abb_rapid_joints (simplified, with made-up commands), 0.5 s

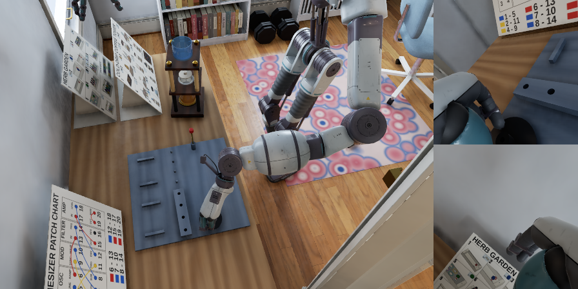R joints 93 45 -71 92 -121 78 -135, 817 -219 463, 0 0 -100, 100 0 0, 119, tips 21 -14 152, 30 130 154, 6 130 155. L joints 35 51 -38 84 18 -66 73, 698 534 24, 2 3 -100, -72 -69 -4, 17, tips 24 -32 133, 26 -85 135, 9 -54 93. Torso joints 557. Base. Camera 881 1011 1162, -24 -55 -80, -91 41 -1
T_ROB_R: MoveAbsJ [92.9,44.5,-70.9,92.0,-120.9,78.2,-134.7], v10, fine, tool0;
T_ROB_R: g_MoveTo 119.0;
T_ROB_R: Set_thumb [21.3,-13.6,151.9];
T_ROB_R: Set_index [29.9,129.6,153.6];
T_ROB_R: Set_middle [5.7,130.3,154.5];
T_ROB_L: MoveAbsJ [34.6,50.9,-38.0,84.2,17.8,-65.7,73.4], v10, fine, tool0;
T_ROB_L: g_MoveTo 17.1;
T_ROB_L: Set_thumb [24.1,-32.0,133.2];
T_ROB_L: Set_index [25.6,-84.6,134.9];
T_ROB_L: Set_middle [8.8,-54.5,93.1];
Set_torso [556.6];
Set_base [0.0,0.0,0.0];

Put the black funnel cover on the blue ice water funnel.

T_ROB_R: MoveAbsJ [92.7,44.5,-71.0,91.9,-120.9,78.2,-134.7], v10, fine, tool0;
T_ROB_R: Set_thumb [21.2,-13.5,151.9];
T_ROB_R: Set_index [30.0,129.5,153.6];
T_ROB_R: Set_middle [5.7,130.2,154.5];
T_ROB_L: MoveAbsJ [34.9,50.9,-39.3,83.5,17.6,-64.9,74.3], v20, fine, tool0;
T_ROB_L: g_MoveTo 12.8;
T_ROB_L: Set_thumb [24.2,-31.7,133.1];
T_ROB_L: Set_index [26.8,-76.4,135.0];
T_ROB_L: Set_middle [8.3,-54.5,93.0];
